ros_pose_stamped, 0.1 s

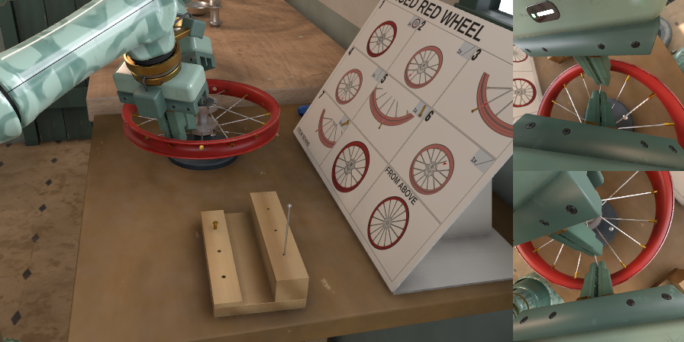R 541 131 75, 3 34 -94, 100 -7 0, 3. L 543 167 80, 32 -45 -83, -89 15 -42, 0. Base. Camera 806 -490 406, -19 84 -50, 97 24 3
right_pose: {position: {x: 0.5408, y: 0.1308, z: 0.0753}, orientation: {x: -0.721, y: -0.671, z: -0.129, w: 0.118}}
right_gripper: {position: 0.0026}
left_pose: {position: {x: 0.5433, y: 0.1675, z: 0.0798}, orientation: {x: 0.584, y: -0.759, z: 0.287, w: 0.011}}
left_gripper: {position: 0.0003}
base: {forward: 0.0000, left: 0.0000, turn_left: 0.000}

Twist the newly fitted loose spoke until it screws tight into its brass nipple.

right_pose: {position: {x: 0.5405, y: 0.1298, z: 0.0750}, orientation: {x: -0.721, y: -0.671, z: -0.128, w: 0.118}}
right_gripper: {position: 0.0000}
left_pose: {position: {x: 0.5437, y: 0.1663, z: 0.0790}, orientation: {x: 0.532, y: -0.766, z: 0.356, w: -0.055}}
left_gripper: {position: 0.0000}
